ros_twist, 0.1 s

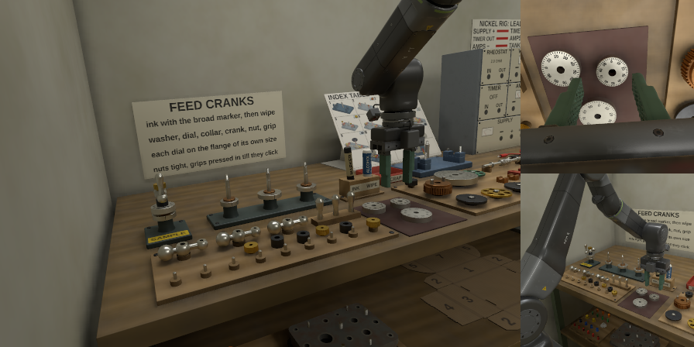R 583 -106 926, 0 0 -100, 3 -100 0, 52. Camera 19 415 1129, 92 -32 -22, -35 -93 -8

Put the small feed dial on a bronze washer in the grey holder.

twist: {linear: {x: -0.006, y: -0.008, z: -0.006}, angular: {x: 0.00, y: 0.00, z: 0.00}}
gripper: {position: 0.052}
